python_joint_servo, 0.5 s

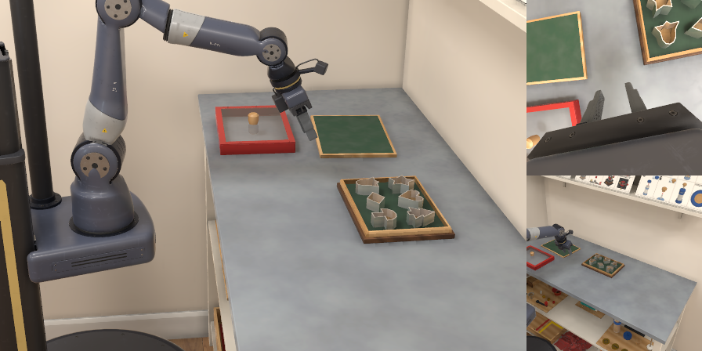R joints 20 16 86 5 55 -14, 520 -151 109, 40 -7 -92, -15 -99 1, 41. Torso joints 360. Base. Camera -252 -1839 856, 33 84 -42, 93 -36 1
arm.servo_j([0.349, 0.282, 1.497, 0.084, 0.955, -0.236])
arm.gripper.move(0.041)
torso.move(0.360)
base.move(0.000, 0.000, 0.000)

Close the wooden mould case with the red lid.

arm.servo_j([-0.040, 0.228, 1.535, -0.096, 1.087, 0.296])
